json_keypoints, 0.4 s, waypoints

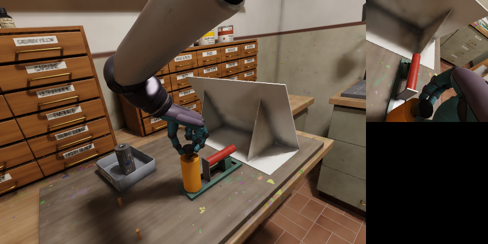R 495 56 1024, 1 0 -100, -29 -96 0, 22, tips 15 26 124, 24 64 125, 6 64 125, -10 43 56, -22 42 51. Base. Camera 164 295 1266, 76 -53 -38, -61 -79 -11
{"arm": {"points": [493.3, 56.6, 1144.4, 500.9, 76.5, 1024.4, 488.6, 35.9, 1024.4], "thumb": [15.1, 26.5, 124.1], "index": [23.7, 63.8, 125.2], "middle": [6.3, 63.9, 124.8], "ring": [-9.9, 42.9, 55.7], "little": [-21.6, 41.7, 51.2]}, "base": [0.0, 0.0, 0.000]}

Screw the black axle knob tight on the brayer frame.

{"arm": {"points": [494.5, 58.2, 1144.5, 507.2, 64.9, 1024.4, 481.9, 51.0, 1024.5], "thumb": [15.1, 25.6, 124.1], "index": [23.7, 62.9, 125.3], "middle": [6.3, 63.0, 124.8], "ring": [-10.0, 43.1, 55.3], "little": [-21.2, 41.7, 51.2]}}
